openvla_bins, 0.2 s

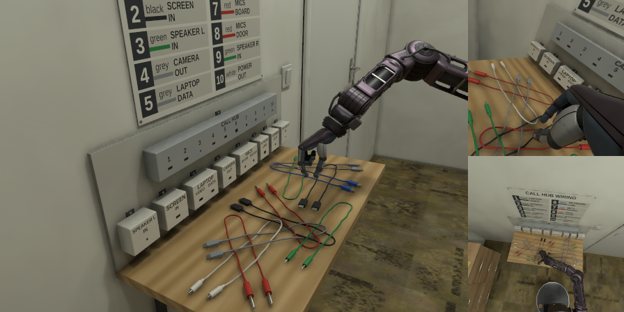R 195 44 891, -1 99 15, -99 -3 15, 4, tips 13 27 105, 13 52 105, 6 37 63, -8 34 55, -18 33 50. Base. Camera 1422, -5 -92 -40

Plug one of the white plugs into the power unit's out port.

128 128 127 128 128 128 13 128 128 128 128 128 128 128 128 128 128 128 128 128 128 128 129 156 115
